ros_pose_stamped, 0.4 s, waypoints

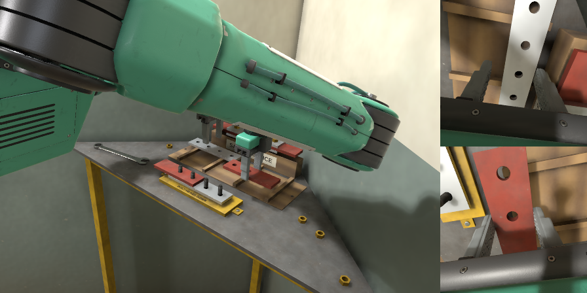R 614 -105 924, -1 0 -100, 100 0 -1, 50. L 713 118 922, -1 0 -100, 100 0 -1, 56. Base. Camera -83 -532 1403, 71 55 -45, 63 -78 4
right_pose: {position: {x: 0.6144, y: -0.1055, z: 0.9239}, orientation: {x: -0.708, y: -0.707, z: 0.002, w: 0.003}}
right_gripper: {position: 0.0498}
left_pose: {position: {x: 0.7125, y: 0.1179, z: 0.9224}, orientation: {x: -0.708, y: -0.706, z: 0.002, w: 0.003}}
left_gripper: {position: 0.0558}
base: {forward: 0.0000, left: 0.0000, turn_left: 0.000}

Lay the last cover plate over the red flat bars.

right_pose: {position: {x: 0.5403, y: -0.0846, z: 0.9302}, orientation: {x: -0.707, y: -0.707, z: 0.003, w: 0.003}}
right_gripper: {position: 0.0396}
left_pose: {position: {x: 0.7124, y: 0.1179, z: 0.9226}, orientation: {x: -0.708, y: -0.706, z: 0.002, w: 0.002}}
base: {forward: 0.0000, left: -0.0001, turn_left: 0.000}
